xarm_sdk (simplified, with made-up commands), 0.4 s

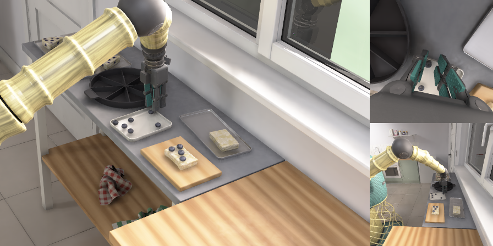R 843 -53 48, 7 0 -100, -8 -100 -1, 26. Base. Camera -396 -1335 1105, 62 57 -54, 70 -71 5
arm.set_servo_cartesian([843.4, -53.2, 48.0, -179.6, -4.2, -4.8])
arm.set_gripper_position(197)
base.move(0.0, 0.0, 0.0)

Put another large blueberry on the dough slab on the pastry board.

arm.set_servo_cartesian([843.1, -55.3, 35.5, -179.6, -3.6, -4.8])
